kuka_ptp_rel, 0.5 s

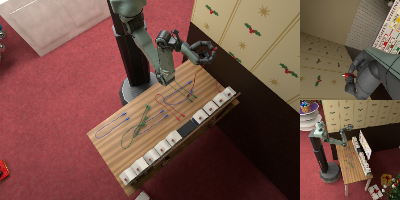R joints -19 53 140 31 -108 119, 524 310 703, 14 98 14, 92 -8 -38, 0, tips 20 43 129, 25 69 131, 8 54 76, -13 51 67. Torso joints 660. Base. Camera 989 -143 1485, -37 8 -92, 31 95 -4

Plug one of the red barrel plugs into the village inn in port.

PTP_REL {A1 -22.49, A2 -1.15, A3 1.73, A4 -32.97, A5 -2.28, A6 11.22}
